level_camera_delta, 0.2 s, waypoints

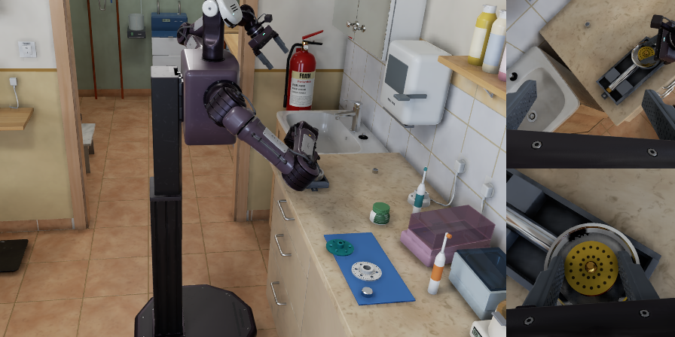R 278 939 1908, 41 80 44, 74 0 -68, 55. L 124 550 2085, 67 73 -11, -51 36 -78, 110. Base. Camera 997, 2 45 89, 100 -5 0

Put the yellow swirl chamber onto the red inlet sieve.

R500512499500500500491 L500500500500500500500
